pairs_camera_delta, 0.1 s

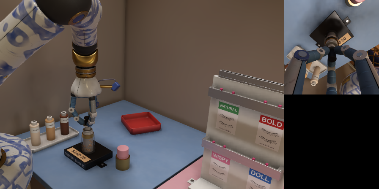R -174 83 922, -4 94 35, -42 30 -85, 13, tips 0 -13 145, 13 7 146, -13 7 146. Base. Camera 543, 4 -93 -35

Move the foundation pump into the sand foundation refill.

position x=+1 y=-26 z=-11 grip=-13 thumb thumb_x=+0 thumb_y=+10 thumb_z=-6 index index_x=-16 index_y=-9 index_z=-10 middle middle_x=+16 middle_y=-9 middle_z=-10 | base forward=+0 left=+0 turn_left=+0.0
